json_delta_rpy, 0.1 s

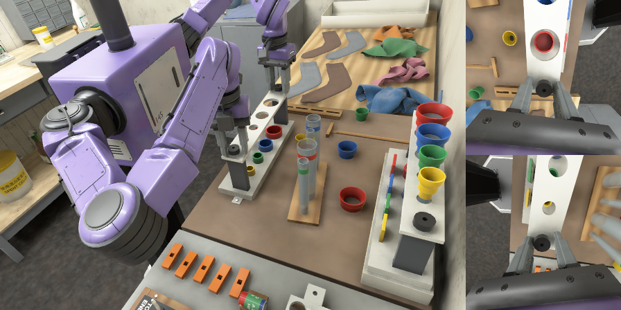R 336 -94 152, 0 -1 -100, 97 23 0, 38. L 376 201 151, 0 0 -100, -96 29 0, 38. Base. Camera 579 -599 583, -35 70 -63, 93 32 -16

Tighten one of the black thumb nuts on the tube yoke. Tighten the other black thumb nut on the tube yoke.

{"right": {"rotation": {"roll": 0.0, "pitch": 0.0, "yaw": 5.5}}, "left": {"position": {"x": 0.1, "y": 0.5, "z": -0.1}, "rotation": {"roll": 0.1, "pitch": 0.0, "yaw": 5.6}}}
